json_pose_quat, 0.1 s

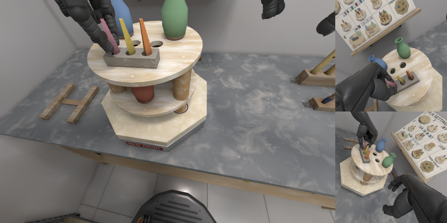R 448 -101 303, 0 1 -100, 76 64 1, 46, tips 15 17 125, 24 77 125, 7 78 125, -10 40 66, -22 39 60. L 438 156 269, -2 -12 -99, -100 -4 2, 2, tips 15 -34 125, 16 -58 126, 6 -44 70, -10 -41 62, -21 -40 56. Base. Camera 249 17 362, 54 15 -83, 18 -98 -7
{"right": {"position": [0.448, -0.101, 0.303], "rotation": [0.000, -0.422, -0.907, -0.003], "gripper": 0.046, "thumb": [0.015, 0.017, 0.125], "index": [0.024, 0.077, 0.125], "middle": [0.007, 0.078, 0.125], "ring": [-0.010, 0.040, 0.066], "little": [-0.022, 0.039, 0.060]}, "left": {"position": [0.438, 0.156, 0.269], "rotation": [0.048, 0.719, -0.692, 0.035], "gripper": 0.002, "thumb": [0.015, -0.034, 0.125], "index": [0.016, -0.058, 0.126], "middle": [0.006, -0.044, 0.070], "ring": [-0.010, -0.041, 0.062], "little": [-0.021, -0.040, 0.056]}, "base": [0.000, 0.000, 0.000]}

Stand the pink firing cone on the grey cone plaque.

{"right": {"little": [-0.021, 0.039, 0.059]}, "left": {"gripper": 0.004, "thumb": [0.015, -0.032, 0.125], "index": [0.016, -0.060, 0.126]}}
